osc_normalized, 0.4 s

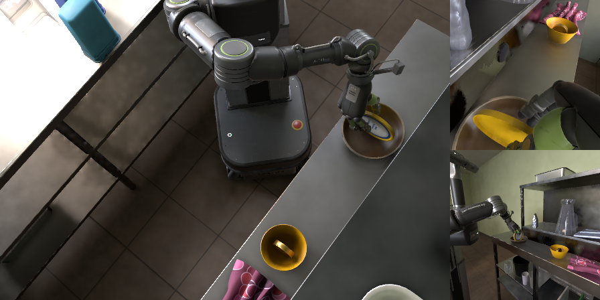R 366 275 98, 16 48 -86, 68 -68 -26, 33, tips 16 25 114, 26 74 114, 7 74 114, -12 46 64, -26 44 58. Camera 828 -3 1345, -33 -8 -94, 11 99 -12

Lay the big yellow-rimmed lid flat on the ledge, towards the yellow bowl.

[0.000, 0.000, 0.000, 0.000, 0.000, 0.000, 0.59, 0.000, 0.042, 0.000, 0.000, -0.045, -0.001, 0.000, -0.042, 0.000, 0.000, 0.000, 0.000, 0.000, 0.000, 0.000]
